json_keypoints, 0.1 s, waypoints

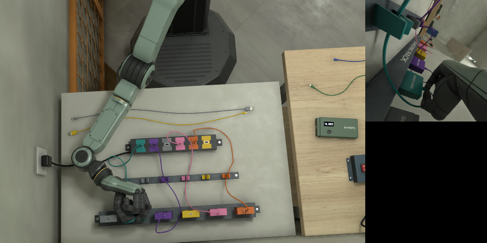R 872 -200 970, 99 16 -6, -15 97 20, 0, tips 21 47 128, 25 64 131, 8 54 76, -14 52 67. Base. Camera 818 -55 2269, -20 1 -98, 5 100 0
{"arm": {"points": [753.6, -219.7, 976.5, 873.3, -210.2, 967.6, 870.4, -190.8, 971.6], "thumb": [21.0, 47.3, 127.9], "index": [24.9, 64.1, 130.9], "middle": [8.0, 53.8, 75.6], "ring": [-13.9, 52.2, 67.1]}, "base": [0.0, 0.0, 0.000]}

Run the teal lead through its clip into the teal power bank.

{"arm": {"points": [751.9, -219.6, 978.9, 871.2, -210.0, 965.5, 868.5, -190.7, 969.7], "thumb": [23.7, 57.6, 122.8], "index": [27.2, 52.7, 124.4], "middle": [8.0, 53.5, 76.0], "ring": [-13.8, 52.2, 67.2]}, "base": [0.2, 0.0, 0.000]}
